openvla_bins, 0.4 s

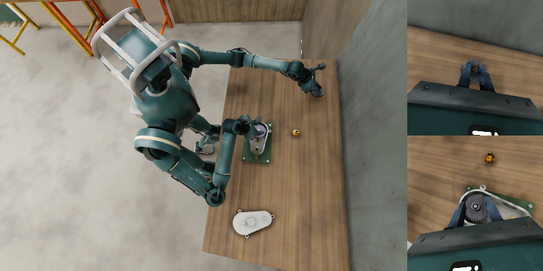R 269 -35 994, 73 2 68, 34 85 -39, 43. L 584 -234 1039, 80 34 50, -18 93 -33, 19. Base. Camera 1031, -17 -37 -91

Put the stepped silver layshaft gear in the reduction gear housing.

117 169 99 122 116 107 133 65 167 101 133 138 154 22 128 128 128
